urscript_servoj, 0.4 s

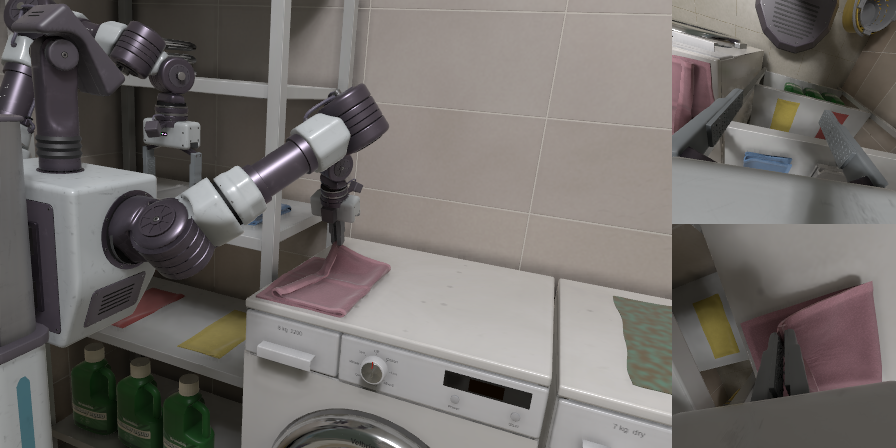R joints -46 144 46 98 -58 15 -28, 598 -280 61, 34 0 -94, -4 -100 -2, 5. L joints 155 10 -100 114 -57 58 -154, 310 -11 209, 0 0 -100, 0 100 0, 104. Torso joints 545. Camera -540 -722 445, 90 36 -26, 39 -92 8
servoj([-0.8042, 2.5137, 0.8021, 1.7183, -1.0200, 0.2592, -0.4926]) # right
rq_move(243) # right
servoj([2.7053, 0.1697, -1.7416, 1.9832, -0.9992, 1.0144, -2.6801]) # left
rq_move(0) # left
set_torso([0.545])

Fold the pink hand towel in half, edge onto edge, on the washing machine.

servoj([-0.8282, 2.5300, 0.7982, 1.7233, -0.9907, 0.2340, -0.5184]) # right
rq_move(255) # right
servoj([2.7053, 0.1696, -1.7409, 1.9835, -0.9990, 1.0148, -2.6792]) # left
